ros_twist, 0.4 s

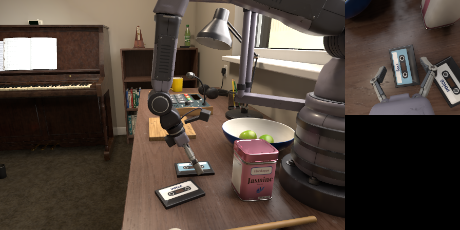R 124 -289 783, -34 31 -89, 67 74 0, 80. Camera 583 4 1091, -74 -60 -30, -63 78 -1

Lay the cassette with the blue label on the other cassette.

twist: {linear: {x: -0.003, y: 0.002, z: -0.020}, angular: {x: 0.00, y: 0.00, z: 0.00}}
gripper: {position: 0.080}
